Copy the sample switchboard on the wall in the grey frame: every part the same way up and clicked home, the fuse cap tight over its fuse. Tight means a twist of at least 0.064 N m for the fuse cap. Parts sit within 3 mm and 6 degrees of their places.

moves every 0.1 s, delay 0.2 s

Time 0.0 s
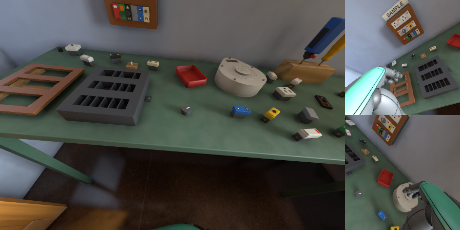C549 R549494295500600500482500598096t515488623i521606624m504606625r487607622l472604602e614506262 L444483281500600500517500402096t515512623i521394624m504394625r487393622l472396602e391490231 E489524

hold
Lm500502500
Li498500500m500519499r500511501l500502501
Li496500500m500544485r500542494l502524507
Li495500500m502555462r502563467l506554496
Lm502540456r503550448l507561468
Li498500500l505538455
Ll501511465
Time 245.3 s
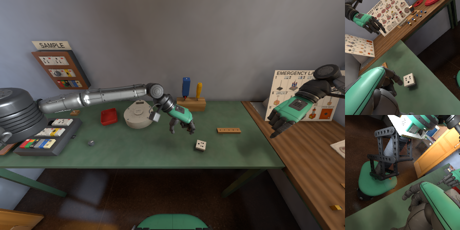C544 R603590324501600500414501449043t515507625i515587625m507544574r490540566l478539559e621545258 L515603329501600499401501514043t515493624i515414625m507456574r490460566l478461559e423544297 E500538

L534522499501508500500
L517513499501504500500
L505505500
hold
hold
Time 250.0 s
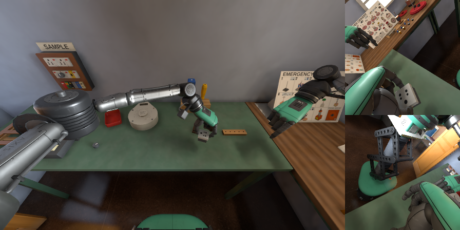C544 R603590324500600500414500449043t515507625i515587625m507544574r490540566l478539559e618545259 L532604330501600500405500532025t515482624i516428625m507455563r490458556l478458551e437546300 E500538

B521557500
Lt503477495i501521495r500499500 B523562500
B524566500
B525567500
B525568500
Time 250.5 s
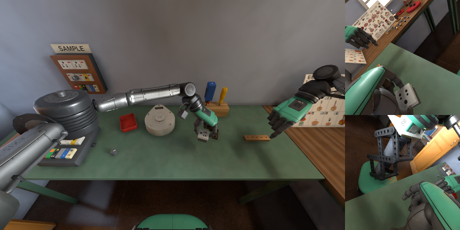C544 R603590324500600500414500449043t515507625i515587625m507544574r490540566l478539559e617545259 L532604330501600500405501532025t516482624i515427625m507455563r490457556l478458551e435546301 E500538

B525568500
B524567500
B524565500
B523562500
B521557500
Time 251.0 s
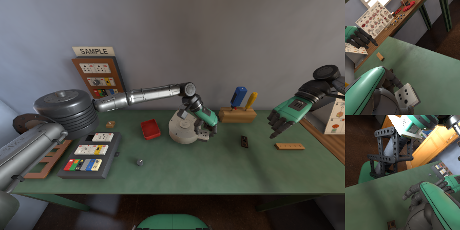C544 R603590324500600500414500449043t515507625i515587625m507544574r490540566l478539559e618545259 L533604330501600500405501532025t517481624i514427625m507455563r490457556l478458551e436546301 E500538

L501500500500501501500t501478495i504522494 B519552500
B517546500
B515539500
L501499499 B512532500
B508524500
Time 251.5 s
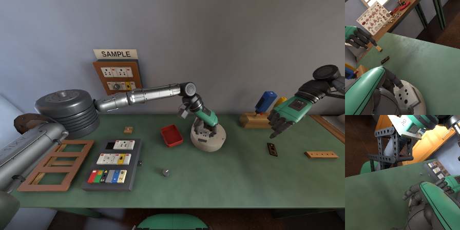C544 R604590324501600500414501449043t515507625i515587625m507544574r490540566l478539559e620545258 L533604330500600500405500533025t516482624i515428625m507455563r490457556l478458551e439546300 E500538

Lt500478495 B505515500
B503507501
hold
hold
hold
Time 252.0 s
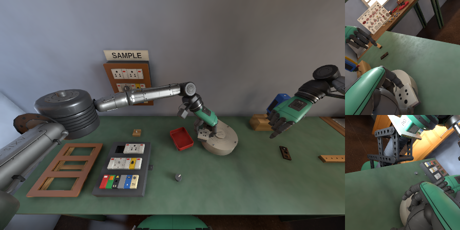C544 R604590324501600500414501449043t515507625i515587625m507544574r490540566l478539559e622545258 L533604330500600500405500532025t515481624i515427625m507455563r490457556l478458551e440546300 E500538

hold
hold
hold
hold
L497500499500501500500
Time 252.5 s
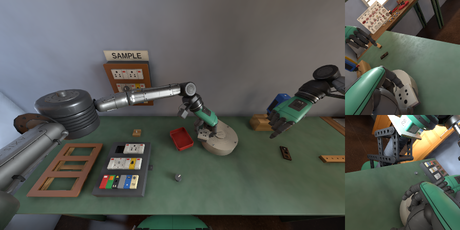C544 R603590324500600500414500449043t515507625i515587625m507544574r490540566l478539559e621545258 L533604330500600500405500533025t515481624i515427625m507455563r490457556l478458551e440546300 E500538

L490499499500503500500
L476499497500509500500
L461500496500514500500
L448500495500519500500e467501494
L440500494500522500500e465499493
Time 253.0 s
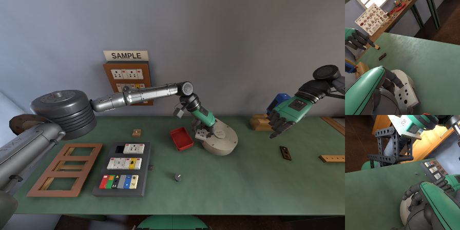C544 R603590324500600500414500449043t515507625i515587625m507544574r490540566l478539559e621545258 L526604329500600500409500541025t515481624i515427625m507455563r490457556l478458551e433547299 E500538

L436500493500523500500e464499491
L435500492500523500500e466499490
L436500493499524500500e469498488
L436500493499524500500e472498488
L435500493499524501500e472496487
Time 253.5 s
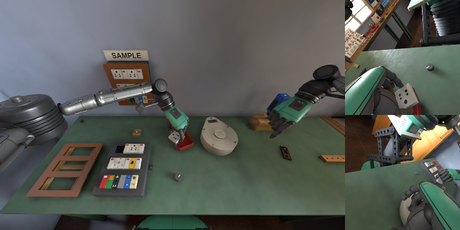C544 R603590324500600500414500449043t515507625i515587625m507544574r490540566l478539559e621545258 L494604325501600501431500572025t515481624i515427625m507455563r490457556l478458551e415547293 E500538

L435500493500524501500e473494486
L435500493500524501500e474494485
L436500493500524501500e475495483
L437502493499523501500e476496482
L440503494499522501500e479494483
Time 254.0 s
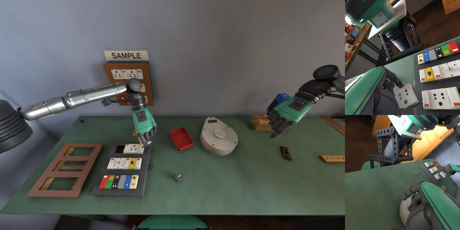C544 R603590324500600500414500449043t515507625i515587625m507544574r490540566l478539559e621545258 L461605321501600501467499594025t515481624i515427625m507455563r490457556l478458551e400544285 E500538

L451510495500518501500e484496487
L465516496500513501500
L480516497499507501500
L491511499499503501500
hold
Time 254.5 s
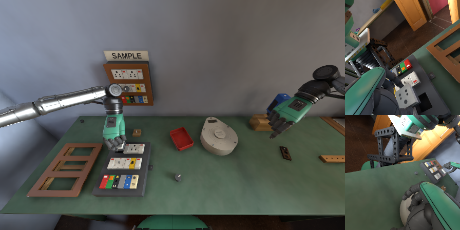C544 R603590324500600500414500449043t515507625i515587625m507544574r490540566l478539559e621545258 L436610318501600500498500600025t515481624i515427625m507455563r490457556l478458551e393544279 E500538

L500501500
hold
hold
L502500503
L503501507
L502501507
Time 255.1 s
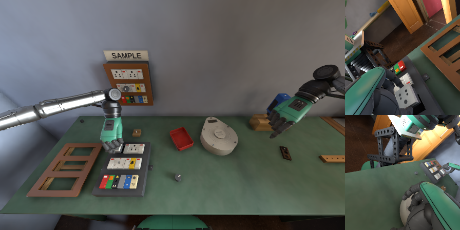C544 R603590324500600500414500449043t515507625i515587625m507544574r490540566l478539559e621545258 L435612318500600500499500600025t515481624i515427625m507455563r490457556l478458551e393544279 E500538

L502501504
hold
L500500500
hold
hold
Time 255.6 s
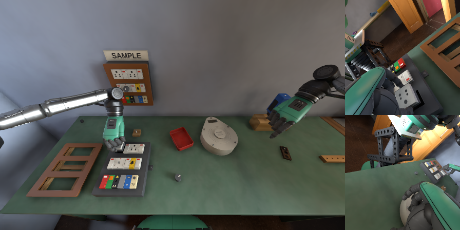C544 R603590324500600500414500449043t515507625i515587625m507544574r490540566l478539559e621545258 L436612320500600500499500600025t515481624i515427625m507455563r490457556l478458551e395545280 E500538

hold
L500504500500501501500
L499508500
L499508500
L500506500
L501505500
L501505500
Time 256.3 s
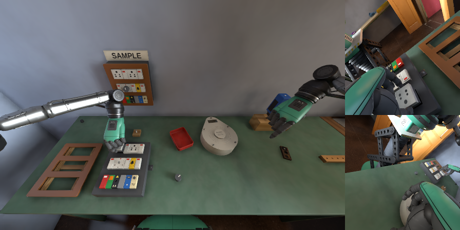C544 R603590324500600500414500449043t515507625i515587625m507544574r490540566l478539559e621545258 L436615320499600500500500600025t515481624i515427625m507455563r490457556l478458551e396546281 E500538

L500505500
L500505500
hold
hold
hold
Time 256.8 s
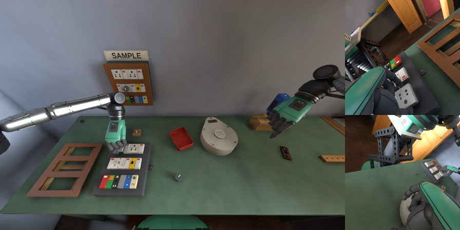C544 R603590324500600500414500449043t515507625i515587625m507544574r490540566l478539559e621545258 L436618320499600499500501600025t515481624i515427625m507455563r490457556l478458551e396547281 E500538

L500503500t501489498i501511498
L500506500t500501500i500501500
L500506500i500499500
L499503500t500501500i500499500
L499496499t500501500i500498500
L499489498499500500500t500502500i500498500
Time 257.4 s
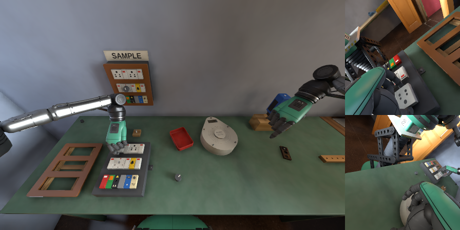C544 R603590324500600500414500449043t515507625i515587625m507544574r490540566l478539559e621545258 L436620320499600500500500600028t515483624i515425626m507455563r490457556l478458551e396548281 E500538

L499484493497500500500t500507500i500493500m500501504r500502503l500502503
L499483487494500500500m500501506r500503504l500501503
L499488482492500500500t500505500m500500506r500502506l501502506
L499495481491500500500t500499500i500499500m499500506l501500504
L499501487493500500500m499500505l500500503
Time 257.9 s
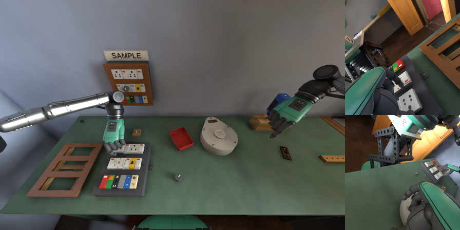C544 R603590324500600500414500449043t515507625i515587625m507544574r490540566l478539559e621545258 L435613316500600494500506600037t515490624i515419626m507456567r490460559l478459553e394546280 E500538

L499505494496500500500m500501504r500500502l500500502
L500507498r500500502e502500502
L500509499m500500501r500500502
L500510500m500500501r500500502l501500501
L500511499
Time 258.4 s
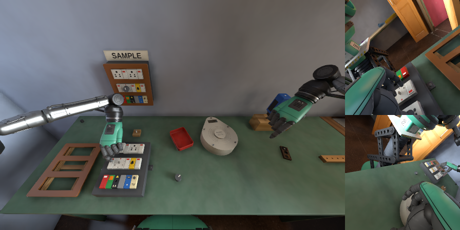C544 R603590324500600500414500449043t515507625i515587625m507544574r490540566l478539559e621545258 L435615311500599486500514599035t516488624i515418626m506457573r490460564l478460558e394547280 E500538

L500511499l500501501
L500509499t498501500l500501501
L500508499t498500501
L499507499498500500500t497501501
L499507499
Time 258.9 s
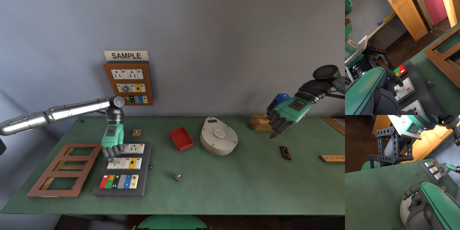C544 R603590324500600500414500449043t515507625i515587625m507544574r490540566l478539559e621545258 L435617312499599488500512599035t517488624i515418626m506457574r490460566l478461560e394548280 E500538

Lt496501500
Lt498499500i500503500
L499503499t498493500i500508500
L499497499t499489500i500512500
L500486502498496500500i500512500
L502477506499491500500t500490500i500506500
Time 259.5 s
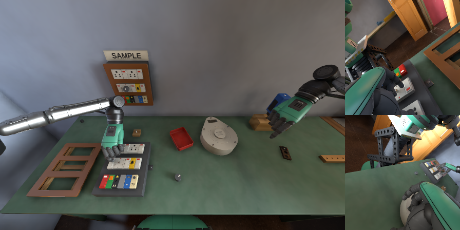C544 R603590324500600500414500449043t515507625i515587625m507544574r490540566l478539559e621545258 L435617311499599487500513599026t515483625i515426626m506457574r490460566l478461560e394548279 E500538

L504480515501480500500t500497500i500505500
L507490524502469500500t500497500e499496499
L509496532503460501500t500498499i500504499e499496499
L510499535504455501500t500492498i501509498m500500498r500500498l500500498
L510499536504454502500t500498500i499500500m500499500r500500501l501500500
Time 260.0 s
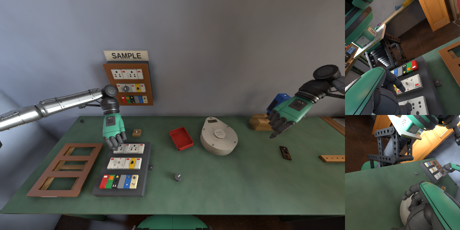C544 R603590324500600500414500449043t515507625i515587625m507544574r490540566l478539559e621545258 L438609321503599490459511590013t515474624i515434626m506457574r490460566l478461560e394545280 E500538

L510499536503453502500m500500501r500500501
L511500537503453503500m500500501r500500501l500500501e493499493
L510502536503454503500i500498500e493498494
L510507533502458503500e495499495
L509514528502464503500e497502496
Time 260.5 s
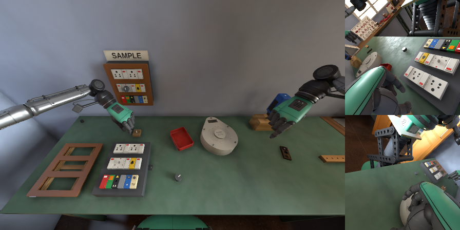C544 R603590324500600500414500449043t515507625i515587625m507544574r490540566l478539559e621545258 L443610340503600498405503530011t515472624i515435625m506456574r490460566l478461560e392546277 E500538

L506516519501475502500e499503498
L503512510501486501500
L501507504
hold
L500500500501500500500
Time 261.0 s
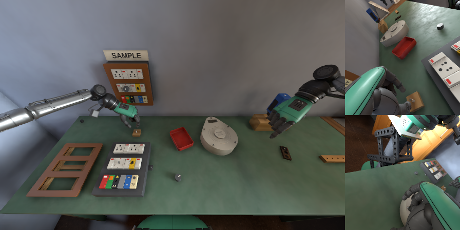C544 R603590324500600500414500449043t515507625i515587625m507544574r490540566l478539559e621545258 L445616349500600499400500491011t515472624i515434625m506456574r490460566l478461560e392547277 E500538

hold
L500500500
L501505501
L501510503500499500500
L501515503
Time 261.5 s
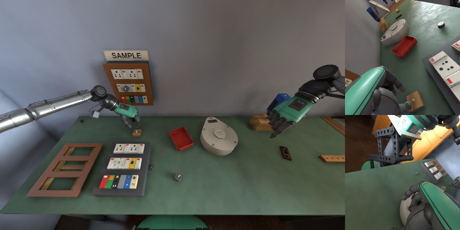C544 R603590324500600500414500449043t515507625i515587625m507544574r490540566l478539559e621545258 L445616350500600500400500491011t515472624i515434625m506456574r490460566l478461560e392547277 E500538

L501517502
L500516501
L500513501
L500509500
L500505500
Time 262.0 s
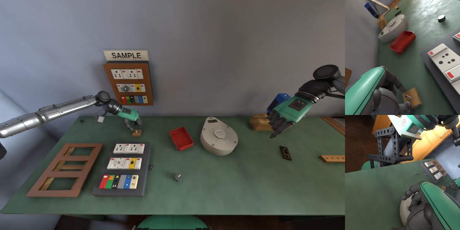C544 R603590324500600500414500449043t515507625i515587625m507544574r490540566l478539559e621545258 L445624351500600500400500490011t515472624i515434625m506456574r490460566l478461560e394551278 E500538

hold
L500500500
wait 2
L500501499500500499500t500495500i500505500
L500501498
Lt500495500
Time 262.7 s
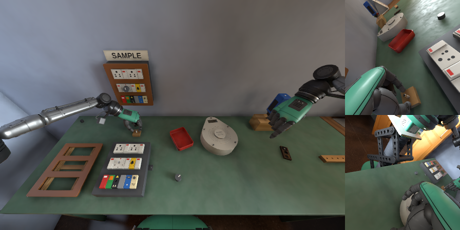C544 R603590324500600500414500449043t515507625i515587625m507544574r490540566l478539559e621545258 L446626351500600500400500491010t515471624i515435625m506457574r490460566l478461560e394552278 E500538

Lt500496500i501505500
Lt500496500i501505500
Lt500496500i501505500
Lt499496500i500505500
Lt499496500i500505500
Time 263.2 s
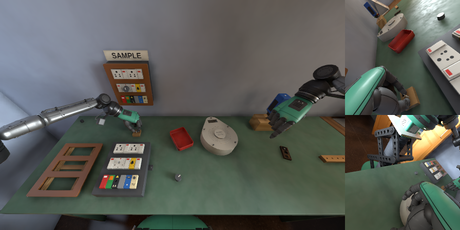C544 R603590324500600500414500449043t515507625i515587625m507544574r490540566l478539559e621545258 L445626350501600500400501490000t515464624i516443626m506457574r490460566l478461560e394552278 E500538

Lt500498499i500503499
Lt501495498i501506497m500500497r500499498l501499498
Lr500500497
Lt501492498i501507498m500500497r500500497l501500497
Lm500500497r500500497l500500498
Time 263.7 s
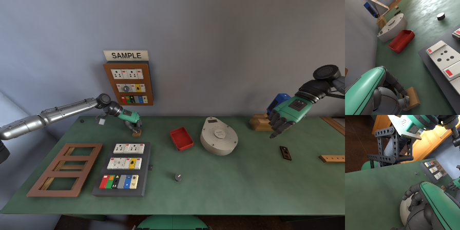C544 R603590324500600500414500449043t515507625i515587625m507544574r490540566l478539559e621545258 L446626350501600500400501490000t515463624i516445625m506456572r490459564l479460558e394552278 E500538

Lm500500497r500500497l500500498
L500497499t501494498m500500497r500500497l500500498
L499493498
L498482495500500501500m500499498r500499498l500499498
L497471490500501501500
